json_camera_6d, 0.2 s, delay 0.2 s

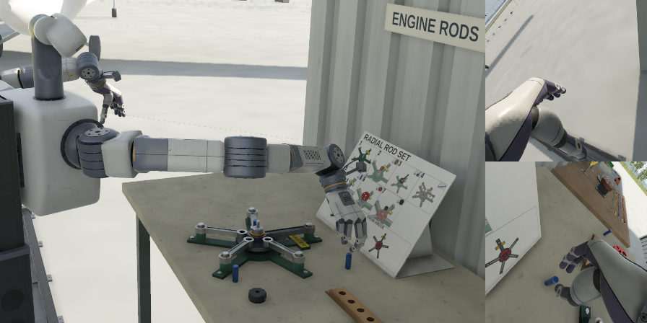R 276 210 1671, -3 95 32, 47 30 -83, 27, tips 15 26 124, 24 68 125, 6 68 125, -10 41 66, -22 39 60. L -457 -156 2284, -3 95 32, -43 28 -86, 96, tips 15 12 123, 21 -106 124, 4 -106 125, -13 -107 122, -28 -104 102. Base. Camera 796, 3 -95 -32
{"right": {"position": [0.276, 0.210, 1.671], "rotation": [0.880, -0.124, 0.457, 0.473, 0.296, -0.830], "gripper": 0.027, "thumb": [0.015, 0.026, 0.124], "index": [0.024, 0.068, 0.125], "middle": [0.006, 0.068, 0.125], "ring": [-0.010, 0.041, 0.066], "little": [-0.022, 0.039, 0.060]}, "left": {"position": [-0.457, -0.156, 2.284], "rotation": [0.904, 0.160, -0.396, -0.427, 0.276, -0.861], "gripper": 0.096, "thumb": [0.015, 0.012, 0.123], "index": [0.021, -0.106, 0.124], "middle": [0.004, -0.106, 0.125], "ring": [-0.013, -0.107, 0.122], "little": [-0.028, -0.104, 0.102]}, "base": [0.000, 0.000, 0.000]}

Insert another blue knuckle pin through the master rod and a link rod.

{"right": {"position": [0.275, 0.232, 1.681], "rotation": [0.876, -0.127, 0.465, 0.481, 0.295, -0.826], "gripper": 0.027, "thumb": [0.015, 0.025, 0.124], "index": [0.024, 0.068, 0.125], "middle": [0.006, 0.069, 0.125], "ring": [-0.010, 0.041, 0.066], "little": [-0.021, 0.039, 0.060]}, "left": {"position": [-0.457, -0.156, 2.284], "rotation": [0.904, 0.160, -0.396, -0.426, 0.276, -0.861], "gripper": 0.096, "thumb": [0.015, 0.012, 0.123], "index": [0.021, -0.106, 0.124], "middle": [0.004, -0.106, 0.125], "ring": [-0.013, -0.107, 0.122], "little": [-0.028, -0.104, 0.102]}, "base": [0.000, 0.000, 0.000]}
